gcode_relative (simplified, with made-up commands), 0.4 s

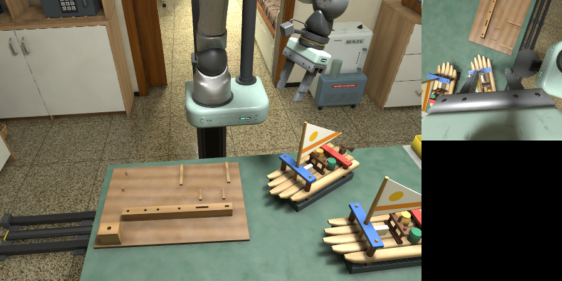R 434 174 331, 14 -33 -93, -92 -38 0, 60. Camera 1148 -72 780, -77 4 -64, 7 100 -3

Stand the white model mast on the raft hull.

M2
